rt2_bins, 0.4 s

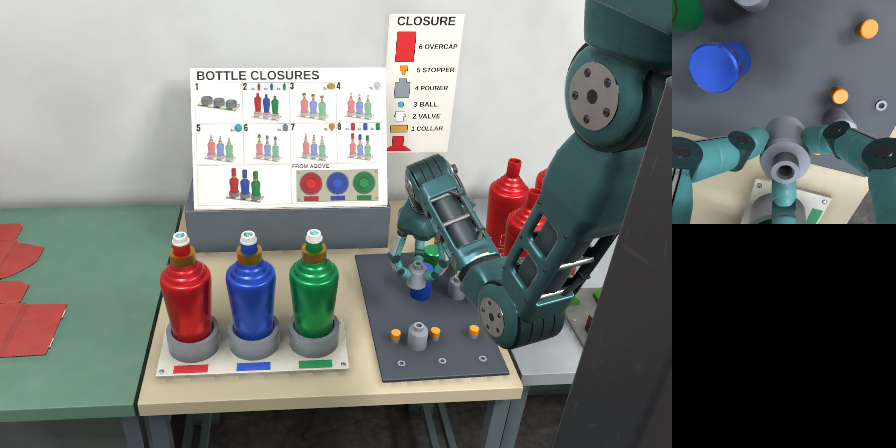R 485 40 129, 1 -1 -100, -95 32 -1, 27, tips 0 -21 151, 19 11 152, -20 11 151. Base. Camera -422 391 839, 82 -18 -54, -19 -98 2

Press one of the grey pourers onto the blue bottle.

0 138 182 174 128 128 134 211 128 128 128 128 128 128 128 128 128 128 128 128
